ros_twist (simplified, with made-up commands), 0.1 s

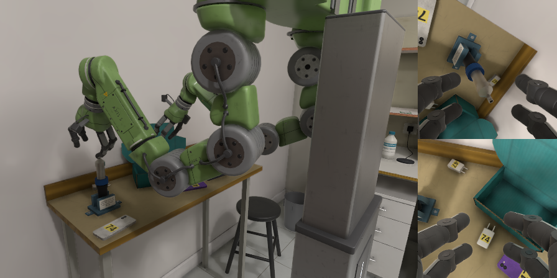R 554 -14 243, 56 15 -82, 26 -97 0, 34, tips 18 -25 147, 18 25 146, -18 25 146, -18 -25 146. L 526 284 264, 50 -7 -86, 77 49 41, 55, tips 18 36 147, 18 -35 147, -18 -36 147, -18 35 146. Base. Camera -245 622 492, 64 -73 -25, -75 -66 2

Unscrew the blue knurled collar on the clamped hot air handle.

right_twist: {linear: {x: 0.000, y: 0.000, z: 0.000}, angular: {x: 0.00, y: 0.00, z: 0.00}}
right_gripper: {position: 0.035}
right_thumb: {thumb_x: 0.000, thumb_y: 0.000, thumb_z: 0.000}
right_index: {index_x: 0.000, index_y: 0.000, index_z: 0.000}
right_middle: {middle_x: 0.000, middle_y: 0.000, middle_z: 0.000}
right_ring: {ring_x: 0.000, ring_y: 0.000, ring_z: 0.000}
left_twist: {linear: {x: 0.098, y: -0.090, z: 0.050}, angular: {x: 0.78, y: 0.15, z: -1.34}}
left_gripper: {position: 0.055}
left_thumb: {thumb_x: 0.000, thumb_y: 0.000, thumb_z: 0.000}
left_index: {index_x: 0.000, index_y: 0.000, index_z: 0.000}
left_middle: {middle_x: 0.000, middle_y: 0.000, middle_z: 0.000}
left_ring: {ring_x: 0.000, ring_y: 0.000, ring_z: 0.000}
cmd_vel: {linear: {x: 0.000, y: 0.000}, angular: {z: 0.00}}
